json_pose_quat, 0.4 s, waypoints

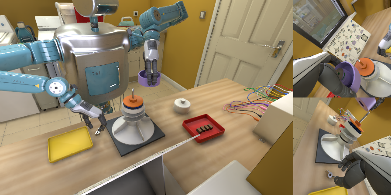R 442 -166 858, 0 0 -100, 70 71 0, 27, tips 16 27 124, 24 70 125, 7 69 125. L 501 64 1068, -1 1 -100, -89 45 1, 85, tips 15 4 124, 21 -96 125, 4 -96 125. Base. Camera 932 -271 1328, -66 51 -56, 58 81 4
{"right": {"position": [0.442, -0.166, 0.858], "rotation": [0.000, -0.379, -0.925, 0.002], "gripper": 0.027, "thumb": [0.016, 0.027, 0.124], "index": [0.024, 0.070, 0.125], "middle": [0.007, 0.069, 0.125]}, "left": {"position": [0.501, 0.064, 1.068], "rotation": [0.003, 0.526, -0.850, -0.006], "gripper": 0.085, "thumb": [0.015, 0.004, 0.124], "index": [0.021, -0.096, 0.125], "middle": [0.004, -0.096, 0.125]}, "base": [0.000, 0.000, 0.000]}

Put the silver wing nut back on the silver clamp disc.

{"right": {"position": [0.442, -0.166, 0.855], "rotation": [-0.003, -0.367, -0.930, 0.001], "gripper": 0.032, "thumb": [0.016, 0.023, 0.124], "middle": [0.007, 0.070, 0.125]}, "left": {"position": [0.499, -0.009, 1.068], "rotation": [0.003, 0.526, -0.850, -0.003], "gripper": 0.070, "thumb": [0.016, -0.008, 0.126], "index": [0.020, -0.087, 0.126], "middle": [0.005, -0.091, 0.125]}}
